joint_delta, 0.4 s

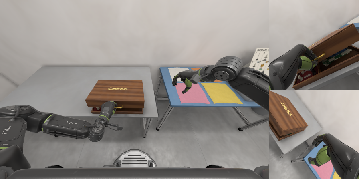R joints 61 70 -51 123 72 -71 27, 446 -255 285, 1 0 -100, 92 39 1, 51, tips 15 14 124, 24 80 125, 7 80 126, -10 40 66, -21 39 59. L joints 62 48 -116 130 -26 -82 114, 411 132 116, 50 -12 -86, -87 1 -50, 0, tips 15 -44 123, 22 -52 125, 6 -49 123, -10 -43 56, -22 -42 51. Torso joints 476. Base. Head 0 49. Camera 102 0 662, 66 0 -75, 0 -100 0

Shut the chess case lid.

R501500500500501499500501t500500500i500499500m500500500r500500499l500500500 L460483479459447495532500t503480491i498513494m500506497r500500500l501500500 B500500500
